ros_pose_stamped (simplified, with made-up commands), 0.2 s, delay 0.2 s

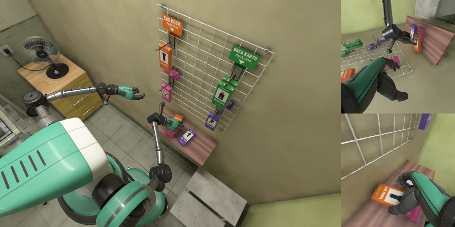R 565 4 81, 49 15 -86, 31 -95 1, 76, tips 15 1 124, 24 92 126, 7 92 125, -10 41 66, -21 39 59. L 488 270 266, 87 3 -50, -4 100 -1, 76, tips 15 -1 125, 23 -92 126, 6 -92 126, -10 -40 66, -21 -39 59. Base. Camera 101 -342 1131, 40 34 -85, 66 -75 1
right_pose: {position: {x: 0.5647, y: 0.0044, z: 0.0815}, orientation: {x: -0.952, y: -0.151, z: -0.262, w: 0.037}}
right_gripper: {position: 0.0758}
right_thumb: {thumb_x: 0.0154, thumb_y: 0.0012, thumb_z: 0.1242}
right_index: {index_x: 0.0240, index_y: 0.0920, index_z: 0.1255}
right_middle: {middle_x: 0.0065, middle_y: 0.0920, middle_z: 0.1252}
right_ring: {ring_x: -0.0100, ring_y: 0.0407, ring_z: 0.0662}
right_little: {little_x: -0.0211, little_y: 0.0393, little_z: 0.0593}
left_pose: {position: {x: 0.4881, y: 0.2705, z: 0.2656}, orientation: {x: -0.022, y: 0.865, z: 0.007, w: 0.501}}
left_gripper: {position: 0.0760}
left_thumb: {thumb_x: 0.0146, thumb_y: -0.0012, thumb_z: 0.1246}
left_index: {index_x: 0.0235, index_y: -0.0922, index_z: 0.1256}
left_middle: {middle_x: 0.0062, middle_y: -0.0924, middle_z: 0.1256}
left_ring: {ring_x: -0.0097, ring_y: -0.0404, ring_z: 0.0659}
left_little: {little_x: -0.0215, little_y: -0.0391, little_z: 0.0593}
base: {forward: 0.0000, left: 0.0000, turn_left: 0.000}

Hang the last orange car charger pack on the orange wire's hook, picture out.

right_pose: {position: {x: 0.5819, y: 0.0100, z: 0.0520}, orientation: {x: -0.954, y: -0.147, z: -0.258, w: 0.036}}
right_gripper: {position: 0.0760}
right_thumb: {thumb_x: 0.0155, thumb_y: 0.0007, thumb_z: 0.1242}
right_index: {index_x: 0.0240, index_y: 0.0921, index_z: 0.1255}
right_middle: {middle_x: 0.0065, middle_y: 0.0922, middle_z: 0.1252}
right_ring: {ring_x: -0.0100, ring_y: 0.0407, ring_z: 0.0663}
right_little: {little_x: -0.0216, little_y: 0.0393, little_z: 0.0595}
left_pose: {position: {x: 0.4883, y: 0.2703, z: 0.2656}, orientation: {x: -0.022, y: 0.865, z: 0.007, w: 0.501}}
left_gripper: {position: 0.0762}
left_thumb: {thumb_x: 0.0149, thumb_y: -0.0016, thumb_z: 0.1245}
left_index: {index_x: 0.0234, index_y: -0.0920, index_z: 0.1256}
left_middle: {middle_x: 0.0061, middle_y: -0.0932, middle_z: 0.1256}
left_ring: {ring_x: -0.0098, ring_y: -0.0407, ring_z: 0.0654}
left_little: {little_x: -0.0215, little_y: -0.0393, little_z: 0.0595}
